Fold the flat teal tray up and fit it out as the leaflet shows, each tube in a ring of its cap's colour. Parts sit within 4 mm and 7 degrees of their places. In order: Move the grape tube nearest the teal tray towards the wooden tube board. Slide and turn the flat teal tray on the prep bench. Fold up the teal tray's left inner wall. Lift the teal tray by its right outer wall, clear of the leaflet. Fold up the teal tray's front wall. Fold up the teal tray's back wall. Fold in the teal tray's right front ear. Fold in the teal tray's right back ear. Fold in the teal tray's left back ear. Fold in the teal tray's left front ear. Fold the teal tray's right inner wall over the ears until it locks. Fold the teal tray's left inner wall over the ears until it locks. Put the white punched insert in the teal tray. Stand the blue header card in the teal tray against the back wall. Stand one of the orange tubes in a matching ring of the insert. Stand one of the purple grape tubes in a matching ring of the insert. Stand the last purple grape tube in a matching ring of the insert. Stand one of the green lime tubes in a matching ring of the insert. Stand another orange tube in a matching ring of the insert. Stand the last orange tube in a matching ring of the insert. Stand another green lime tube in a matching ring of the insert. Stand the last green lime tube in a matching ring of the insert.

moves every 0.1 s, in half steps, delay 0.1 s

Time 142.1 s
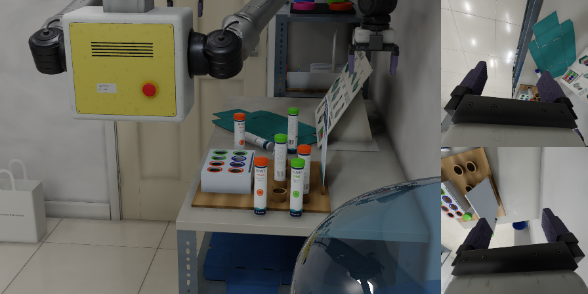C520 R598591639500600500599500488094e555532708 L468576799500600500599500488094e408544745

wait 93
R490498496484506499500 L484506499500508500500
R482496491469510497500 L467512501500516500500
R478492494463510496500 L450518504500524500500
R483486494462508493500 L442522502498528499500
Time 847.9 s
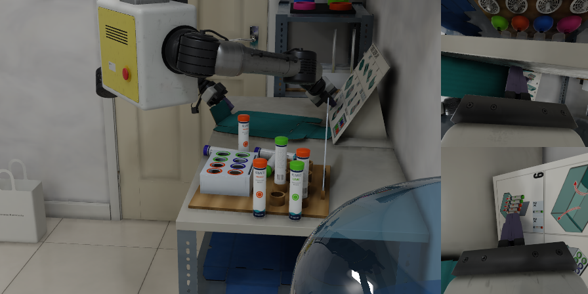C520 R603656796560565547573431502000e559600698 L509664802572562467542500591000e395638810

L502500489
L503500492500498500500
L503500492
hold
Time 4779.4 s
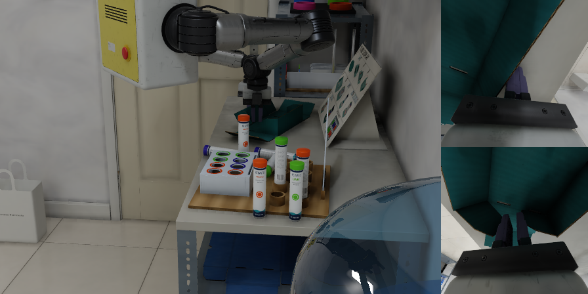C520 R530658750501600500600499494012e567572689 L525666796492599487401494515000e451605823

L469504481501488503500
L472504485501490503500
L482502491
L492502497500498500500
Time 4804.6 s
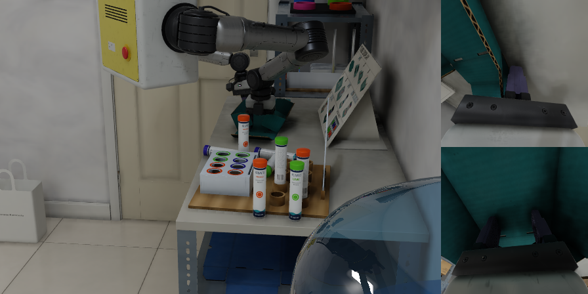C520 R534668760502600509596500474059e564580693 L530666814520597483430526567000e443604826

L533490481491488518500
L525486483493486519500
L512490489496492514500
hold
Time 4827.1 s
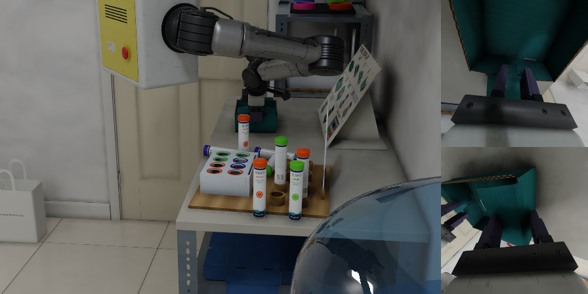C520 R530655755503591542494542409053e572586673 L533655801501600500400501507026e454601823

R499528497464500501500e483480553
R499528497466500502495
R500530496466500502500
R498530496467500503492
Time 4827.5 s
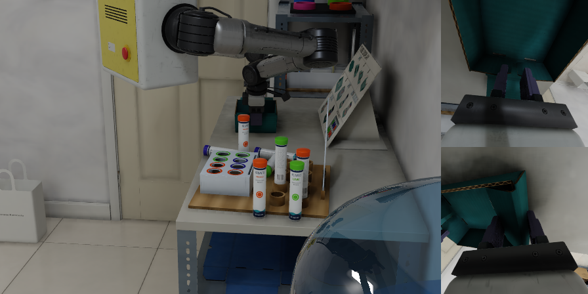C520 R530661755501599517494517402043e568583684 L533655801501600500400501507026e454602823

R494526491471500508500
R488518493477500514497
R483508489481500523500
R482496487482502529493
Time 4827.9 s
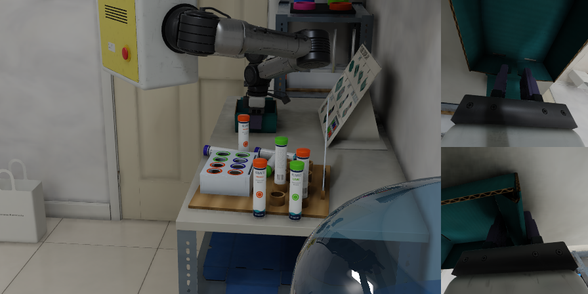C520 R528665753493600496494495400035e565586688 L533655801501600500400501507026e454602823

R483490485483504532500
R482490487483504532493 L498516496
R481492486482504529500e496514500
R481492486484504526500
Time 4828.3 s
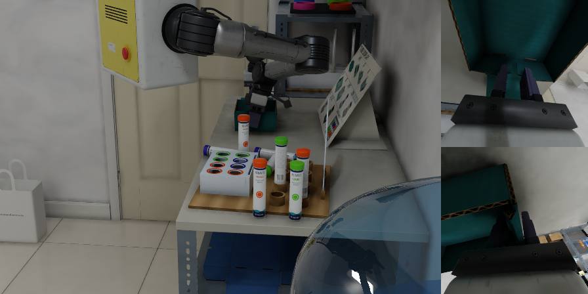C520 R525663751471594485493483402026e565590686 L533655801501600500400501507026e454602823

R486496489489502517500
hold
hold
R498502492496498502491
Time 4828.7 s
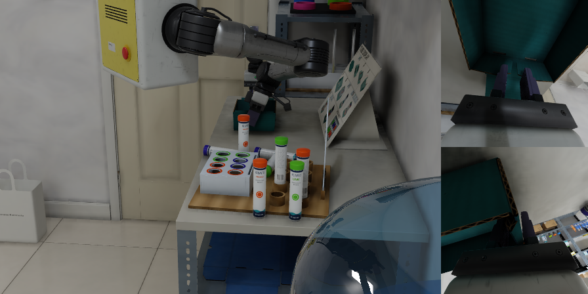C520 R523662751462591481493477403026e565591686 L533655801500600501400500507026e454602823

hold
hold
hold
hold
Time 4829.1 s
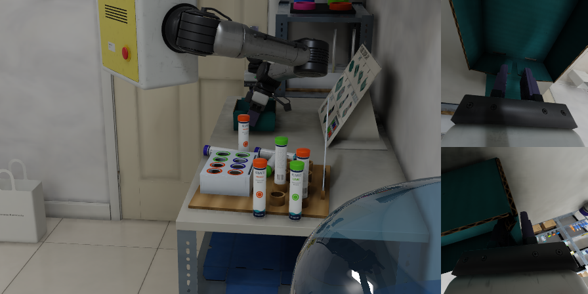C520 R524661751462591481494478403023e565591686 L533655801500600501400500507026e454602823

R497504493
R498504492
R498504492494500501506
hold
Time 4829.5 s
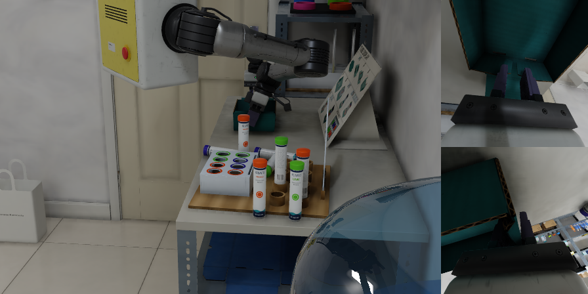C520 R523662750462591481494477403022e565591686 L533655801500600500400500507026e455602823

R497504493497500501500
hold
hold
hold
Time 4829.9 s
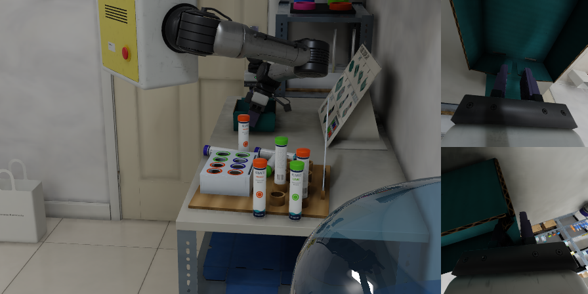C520 R523662750462590481494477403021e565591686 L533655801500600500400500507026e455602823

hold
hold
hold
hold
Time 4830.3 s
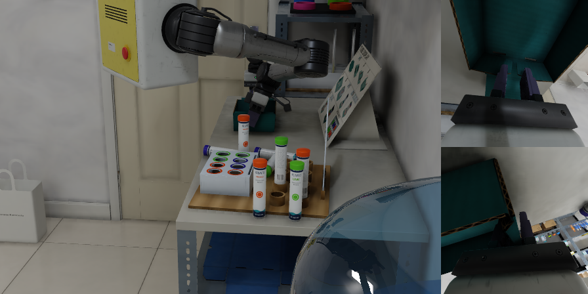C520 R523662750462590481494477403021e565592686 L533655801500600500400500507026e455602823

hold
hold
hold
hold
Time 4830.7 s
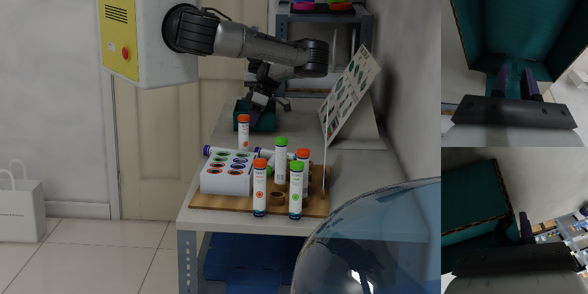C520 R523662750462590481494477403021e565592686 L533655801500600500400500507026e455602823

L496514495
L498512496
R499510494
R499518494 L498510496
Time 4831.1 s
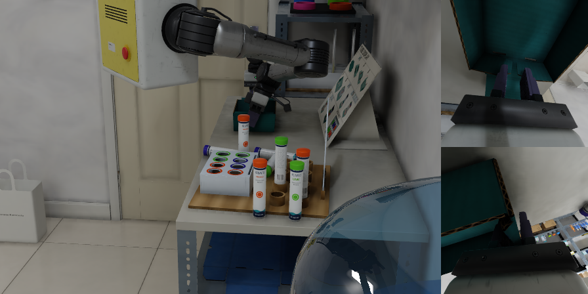C520 R523662750462590481494477403021e565592686 L533655801500600500400500507026e455602823

R498522496
R499526497
R498532496
R497536498
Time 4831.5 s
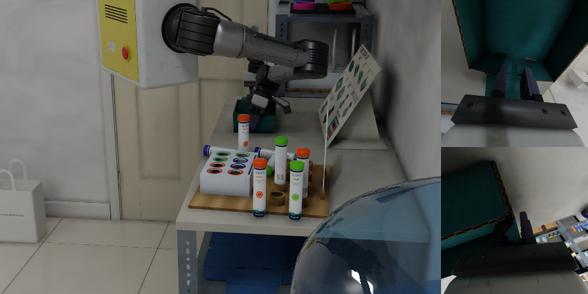C520 R524664750465591481493477403022e564592687 L533655801500600500400500507026e454601823

R495534497
R495532497498500511510
R493530496497500512507
hold
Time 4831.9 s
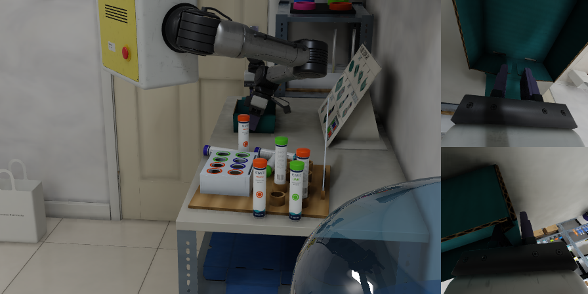C520 R524665750467592481493477403022e564592687 L533655801501600500400500507026e454601823

hold
hold
hold
hold
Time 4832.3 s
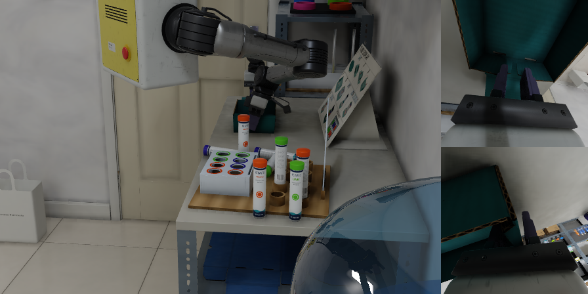C520 R524665750467593481492477403029e564592687 L533655801501600500400500507026e454602823

hold
R492514497 L497488498
R494502499 L497466498
R497500501504496505500 L497450505500496500500
R506502501511494490500 L499450513500490500493
R511504502513494482500 L500468519500480500500
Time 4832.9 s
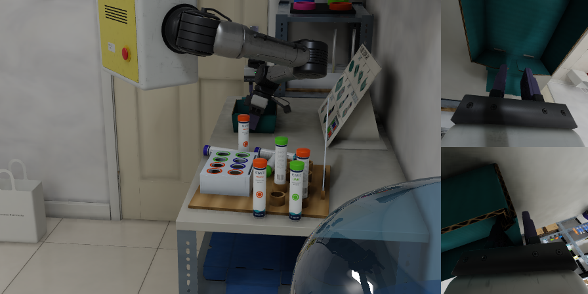C520 R524664750469593483493479402030e565591686 L532647801500600500400500505028e454598825

R513504501514494478495e506474501 L501490524500468500488
R516506501513496475500 L501502529500464500500
R515508502512498472490 L502504532500462500490
R513510501511498474500 L502506534500462500500
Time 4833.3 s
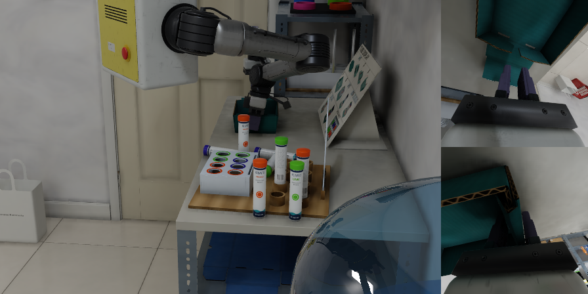C520 R527666750486599491493490401030e566586687 L533644807500600500402500482012e453598826

R513510501509498477479 L502506534500462500496
R509506501506498487500 L503504533500464500500
L502504532500464500495
L502506532502462501500
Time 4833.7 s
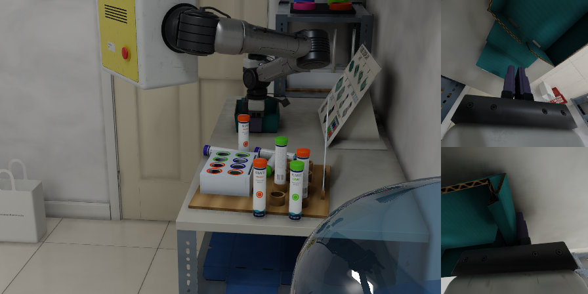C520 R529667751500600498494498400010e566585688 L533645814500600500411500455001e452598826

R500504500 L502508532502462501500e502496501
R500510500 L503510530500464500500
R500516500 L502510532500464500500
R498522499498502499497 L502512532500462500500
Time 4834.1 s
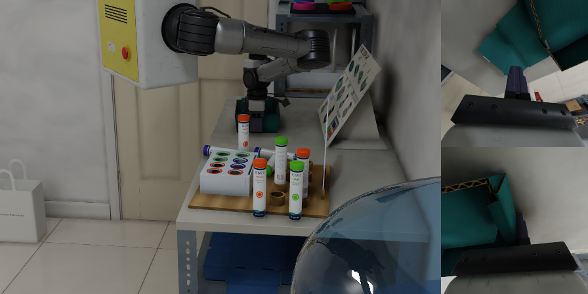C520 R530667751500600498494498400010e566585688 L534647821500600500427500432000e453598825

R498526499498502499506 L502514532500462500500
L500516531500464500500
R499524497 L498516529500464500500
L501514529500462500500
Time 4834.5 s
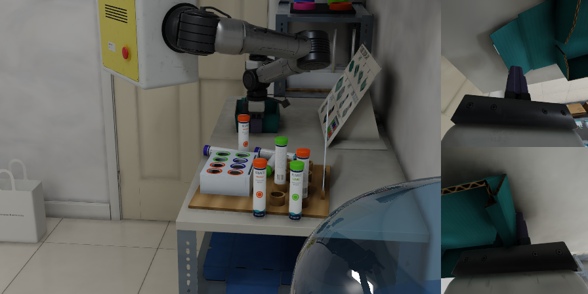C520 R530668751500600498494498400009e566586688 L535650828500600500449500414000e453600825

L501514529500462500500
L501514529500464500500
L500514531502464501500
L499514528503464499500
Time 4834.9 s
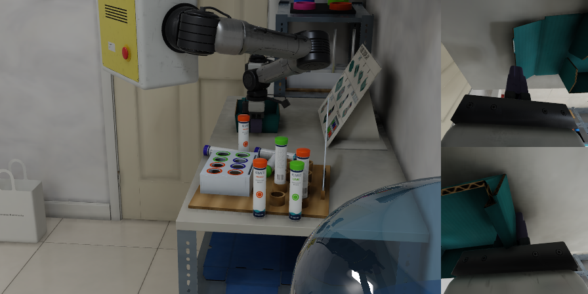C520 R530668751500600498494498400009e566586688 L535653834500600499475499403000e455601824

L500514523501468498500
L498508515500482500500
hold
hold
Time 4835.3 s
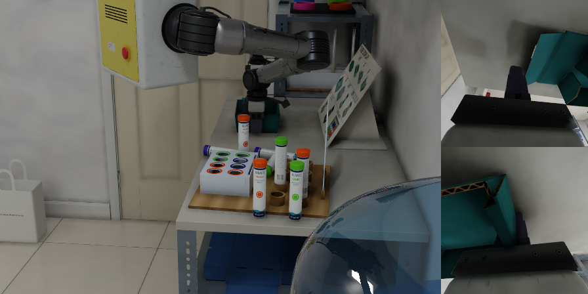C520 R530668751500600498493498400009e566586688 L535655838500600500493500400000e455602823

hold
hold
hold
hold
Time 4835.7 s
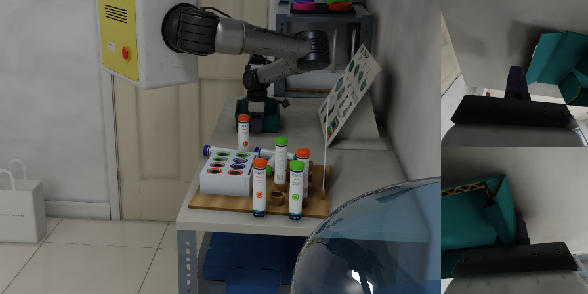C520 R530668751500600498493498400009e566586688 L535655838500600500493500400000e455602823

hold
hold
hold
L497502501
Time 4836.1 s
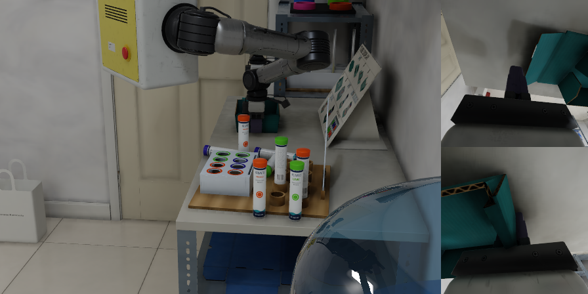C520 R530668751500600499494499400009e566586688 L535655838500600500493500400000e455602823

hold
hold
hold
hold
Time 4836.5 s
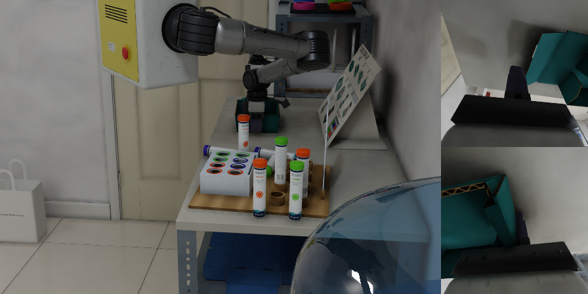C520 R530668751500600499494499400009e566586688 L535655838500600500493500400000e455602823

hold
hold
L499516497487500502500
L500532496474498500500
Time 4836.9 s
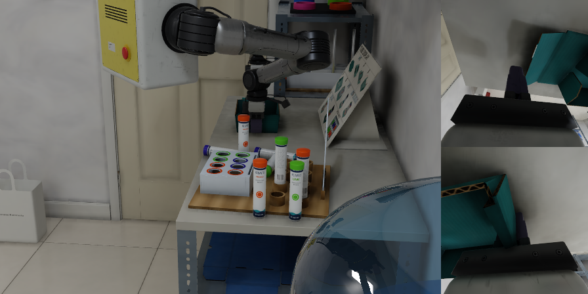C520 R530668751500600499493499400009e566586687 L535655838500600499493499400000e456602822

L500540493468498502500
L499540494468500502500
L498536487470500503500
L497530482473500502500
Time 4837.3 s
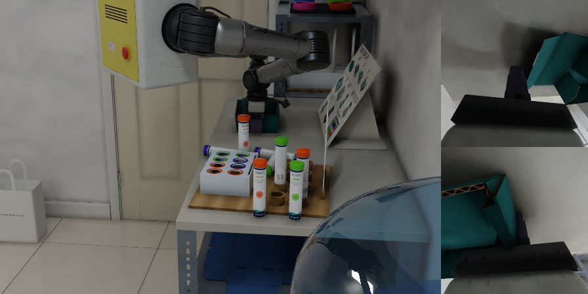C520 R530668751500600499493499400009e566586688 L536664837498597476494476403000e462606818

L497514479476500501500
L497498479480500502500
L499482483487500502500
L497474486491500499500
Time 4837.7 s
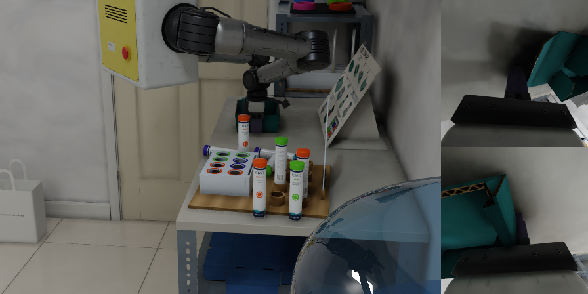C520 R530668751500600499493499400009e566586688 L535666832497592460494460409000e464607816

L496470483493500500500
L496470476490500501510
L497470470490500501508e484494511
L495472466493500500519
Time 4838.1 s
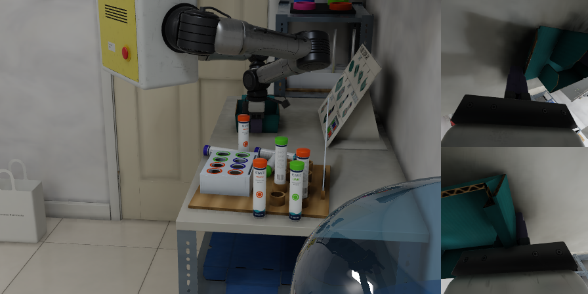C520 R530668751500600499493499400009e566586688 L535659828497589454494454411000e461606818

L495472462494500501500
L496476460494500501520
L497482463496500500500
L497488470
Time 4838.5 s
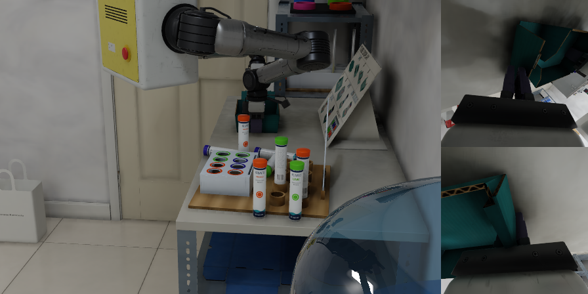C520 R530668751500600499493499400009e566586687 L534653820497587451494451413013e457607820

L497494482
hold
hold
hold
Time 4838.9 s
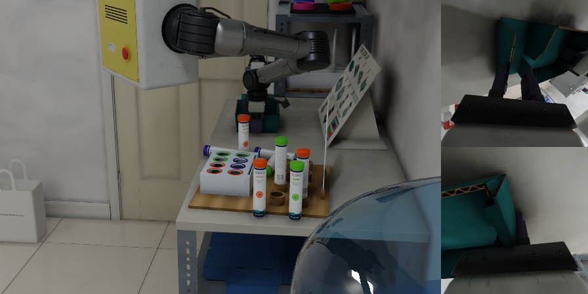C520 R530668751500600498493498400009e566586688 L534652817497587450494450414030e456607820

L496500491500500500513
L497500482500500500522
L496502476
L497502475499500502528
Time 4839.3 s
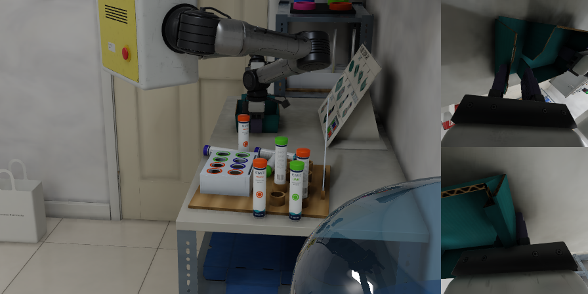C520 R530668751500600498493498400009e566586688 L534652814497587450494450413030e455608820

L497502475
L498502477500500500524
L498502477
L496502476
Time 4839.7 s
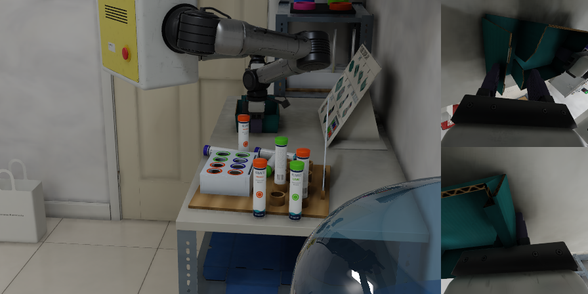C520 R530668751500600498493498400009e566586688 L534652809497587450495450413061e454609820

L496500476
L496500476
L498500477
L498500477
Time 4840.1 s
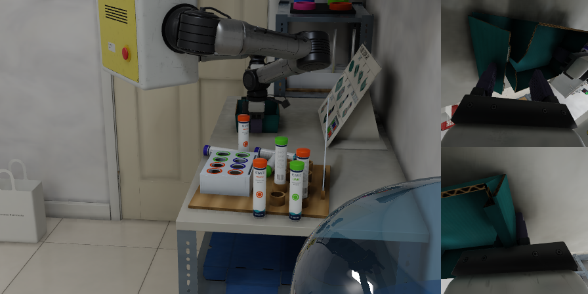C520 R530668751500600498493498400009e566586688 L533652804497587451495450413063e453611819

L498500485
hold
hold
hold
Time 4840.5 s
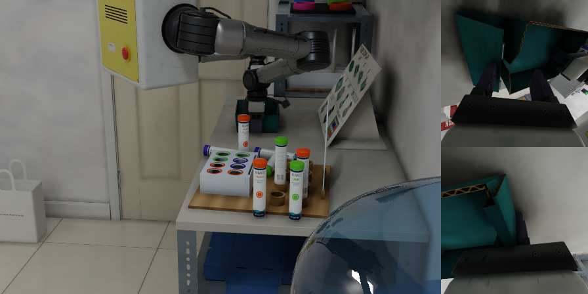C520 R530668751500600498493498400009e566586688 L533652802497587450495450413063e453611819

L499498521504500500504
L501494540512500500510
L501492552514500500500
L501494555517500499517
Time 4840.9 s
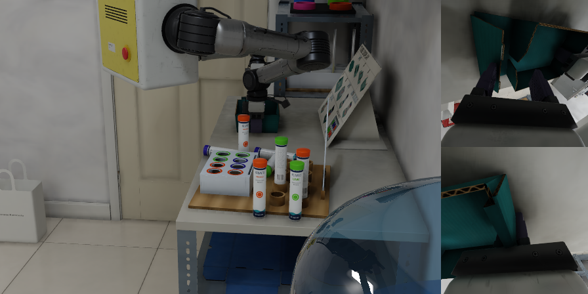C520 R530668751500600498493498400009e566586688 L534651809497590456494456410062e454608820

L502492558520500498500
L502492562520500498517
L502494565522500499500
L501496567522500499506
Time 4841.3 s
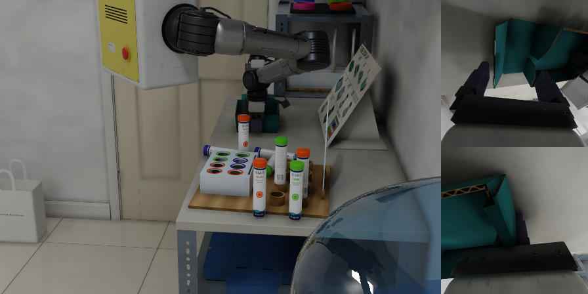C520 R530668751500600498493498400009e566586688 L535649822498595470494470405086e455604822

L504496566523500498500
L502496565524500499500
L502500562522500499500
L502506558519500500500
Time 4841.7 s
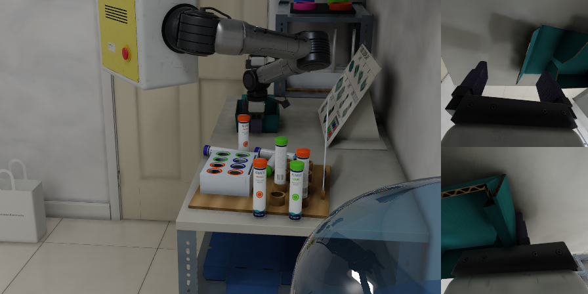C520 R530668751500600498493498400009e566586688 L536649836499599486494486401092e456600823

L501520543517500499500
L501534529513500498500
L496544514507500500500
L498540503e506508494
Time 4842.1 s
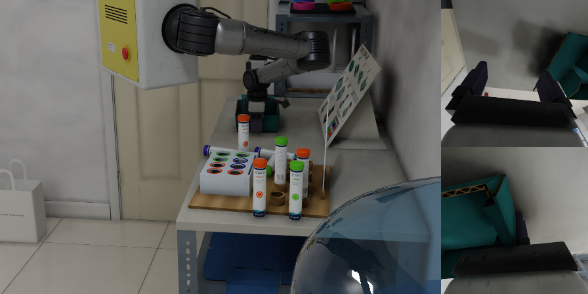C520 R530668751500600498493498400009e566586688 L536655843500600495494495400092e458601822

L498524499503500499500
L500508500
hold
hold
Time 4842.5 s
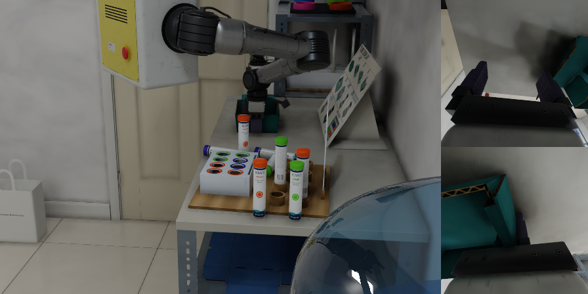C520 R530668751500600498493498400009e566586688 L536658843500600497494497400092e458602822

hold
L497516498502500501500
L498534496503500499500
L497542489504500500500
L497538486504500500500
